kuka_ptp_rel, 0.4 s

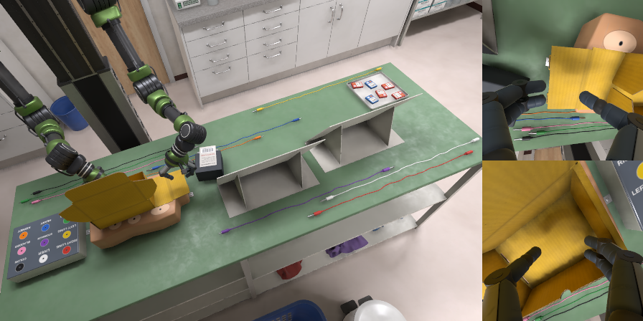R joints -18 7 99 21 -69 135, 559 -41 154, 16 -6 -99, -52 -85 -3, 66, tips 0 -42 146, 12 41 147, -12 41 147. L joints 15 20 76 52 -104 84, 581 240 133, 3 -20 -98, 0 -98 20, 45, tips 0 32 129, 12 -30 131, -12 -30 131. Torso joints 787. Base. Camera 1289 301 1078, -57 17 -81, 41 91 -9

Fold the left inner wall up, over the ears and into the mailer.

R: PTP_REL {A1 0.19, A2 1.41, A3 -8.75, A4 1.01, A5 4.22, A6 -1.77}
R: GRIP(66.1)
L: PTP_REL {A1 -0.56, A2 0.30, A3 -3.49, A4 -1.59, A5 2.22, A6 -2.51}
L: GRIP(45.0)
